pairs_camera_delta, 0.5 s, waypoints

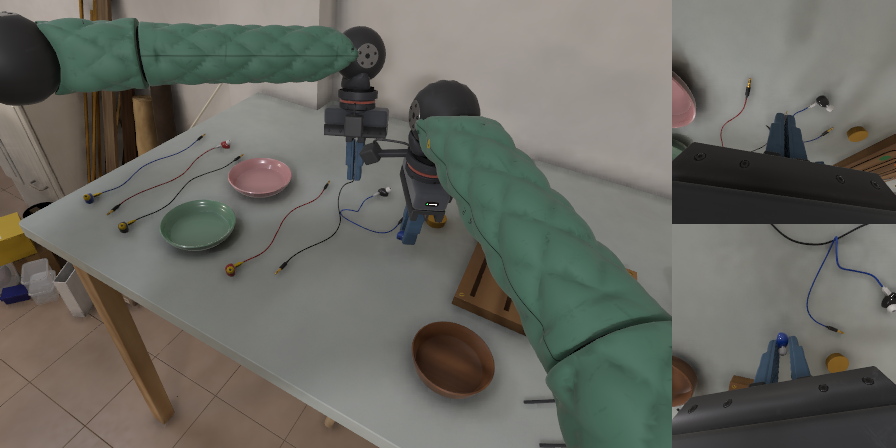R 119 13 665, -10 73 67, -2 -68 74, 15. L 35 -97 776, -3 91 41, 98 10 -16, 3. Camera 484, 6 -75 -66

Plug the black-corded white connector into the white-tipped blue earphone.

R: position x=-1 y=-18 z=+1 rotation rx=+5.8 ry=-3.9 rz=+10.7 grip=-15 | L: position x=+6 y=+17 z=-56 rotation rx=-7.0 ry=+17.0 rz=-8.8 grip=-3
